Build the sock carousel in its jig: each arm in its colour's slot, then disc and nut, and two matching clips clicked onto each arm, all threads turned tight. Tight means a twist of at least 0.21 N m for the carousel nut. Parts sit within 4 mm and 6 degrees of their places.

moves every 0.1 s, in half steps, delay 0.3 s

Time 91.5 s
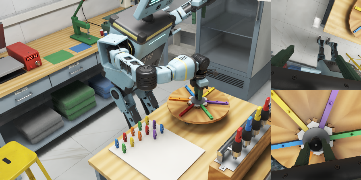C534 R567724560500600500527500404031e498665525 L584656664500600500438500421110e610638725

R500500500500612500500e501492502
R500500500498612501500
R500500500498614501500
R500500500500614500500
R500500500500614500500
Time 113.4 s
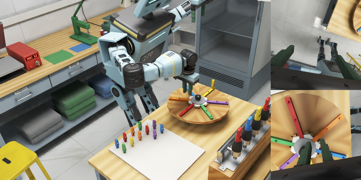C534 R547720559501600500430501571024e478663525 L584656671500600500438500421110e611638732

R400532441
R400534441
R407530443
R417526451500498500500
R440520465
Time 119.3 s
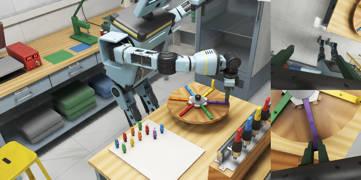C534 R602721551500600500527500596012e525665554 L584656671500600500438500421110e611638732

R499532498
hold
hold
R498530501
R498528501
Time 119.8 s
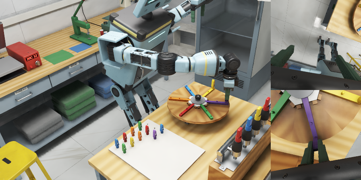C534 R602722551501600500527500596012e525666554 L584656671500600500438500421110e611638732

R498516501
R497504500501500502512
R498502501
R500500500
hold
R500494500
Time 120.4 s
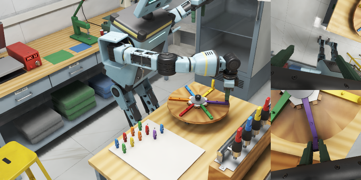C534 R602722551500600500527500596024e525666554 L585656671500600500438500421110e611638732

R500484500
R500464500
R497436500
R489418496
R459434483500498500500
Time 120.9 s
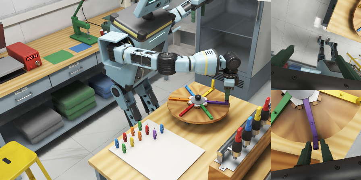C534 R602718551500600500527500596024e525664554 L584656671500600500438500421110e611638732

R425462470501496502500
R398494459501488502500
R384516456500478500500e387500413
R377528457501470502500e380506424
R378530458501466502500
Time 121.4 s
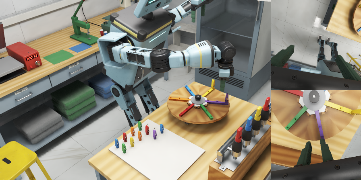C534 R588704545500600500523500597024e511656541 L584656671500600500438500421110e611638732

R378530455501464502500
R377532457501464502500
R378530455501466502500
R380530457501466502500
R380528457501466502500
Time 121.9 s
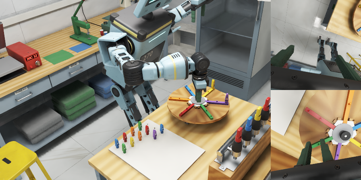C534 R554711533501600500491500600024e478660525 L584656671500600500438500421110e611638732

R381528455501466502500
R381528455500464500500
R380528457500464500500
R382526457501466502500
R382528457501466502500
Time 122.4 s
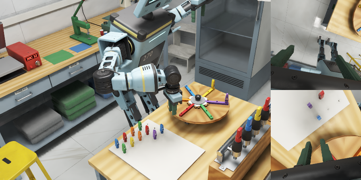C534 R521719521501600500459500591024e444666524 L584656671500600500438500421110e611638732

R381528455500466500500
R382528457500470500500
R395528462498480501500
R413528467498488501500
R446528478
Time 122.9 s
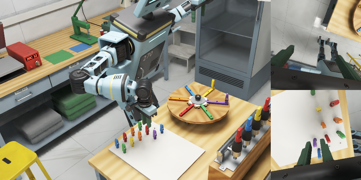C534 R488727509501600500433500574024e416669535 L584656671500600500438500421110e611638732

R476526491
R493516498
Re500506500
hold
hold
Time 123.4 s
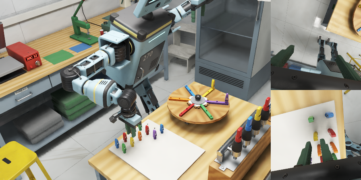C534 R475734504500600500429500571024e408669541 L584656671500600500438500421110e611638732

hold
hold
R503514500
R502528499
R500542500
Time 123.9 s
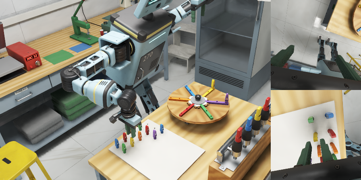C534 R475734504500600500429500571024e408669541 L584656671500600500438500421110e611639732

R500548500
R500540500
R500524500
R500510500
hold
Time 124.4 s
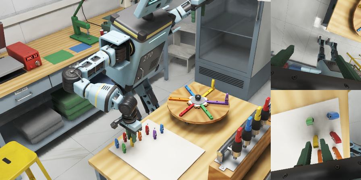C534 R475744504500600500429500571024e409670539 L584656671500600500438500421110e611639732

hold
R500500500500498500476
hold
hold
hold
hold
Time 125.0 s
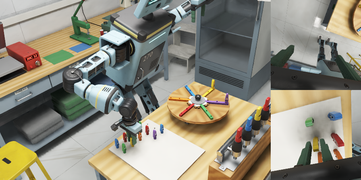C534 R475745504500600500429500570012e410670539 L584656671500600500438500421110e611639732

hold
R500486500
R501466502
R505434503
R512410508
R534406523
R560416541
